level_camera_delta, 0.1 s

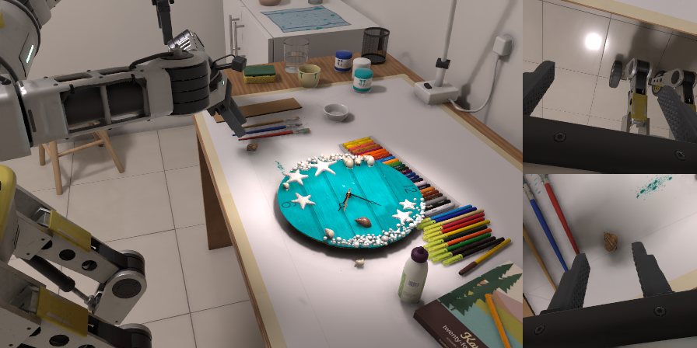R -54 522 927, 50 87 0, 0 0 -100, 46. L -226 351 1074, 0 100 0, 27 0 -96, 110. Camera 589, -1 58 82, 100 1 0

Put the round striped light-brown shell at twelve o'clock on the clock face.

R511519501 L500500500
